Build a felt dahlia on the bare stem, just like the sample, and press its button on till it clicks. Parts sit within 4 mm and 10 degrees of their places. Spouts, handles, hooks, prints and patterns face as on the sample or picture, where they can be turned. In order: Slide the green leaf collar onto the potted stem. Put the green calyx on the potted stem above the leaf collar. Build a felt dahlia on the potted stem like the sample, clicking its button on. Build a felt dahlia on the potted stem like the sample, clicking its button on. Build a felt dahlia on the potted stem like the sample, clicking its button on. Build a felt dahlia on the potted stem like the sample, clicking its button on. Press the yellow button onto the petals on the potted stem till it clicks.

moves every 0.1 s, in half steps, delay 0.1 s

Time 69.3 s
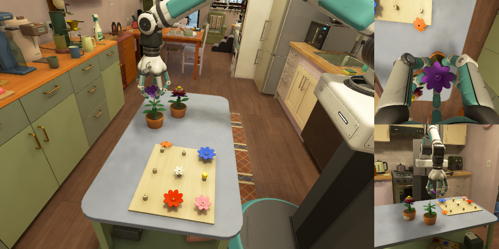C535 R470592432500600500445500583049t500467647i530490647m519526647r481527646l469490647e556490403

R493518546500504500500
R493520533
R495518522
R495510512
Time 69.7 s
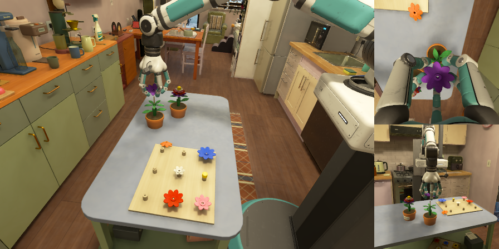C535 R470595441500600500447500585049t500467647i530490647m519526647r481527646l469490647e555496408

hold
hold
hold
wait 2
R493506502
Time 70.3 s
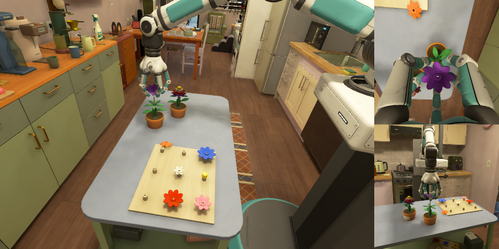C535 R470596441500600500447500585049t500467647i530490647m519526647r481527646l469490647e555496409

hold
hold
hold
R497504500
R497508497
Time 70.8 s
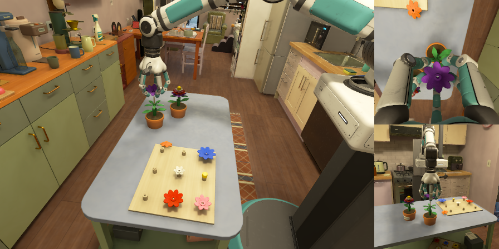C535 R470596441500600500447500585049t500467647i530490647m519526647r481527646l469490647e555497409

R497510495
R497514495
R498516493
R498516493
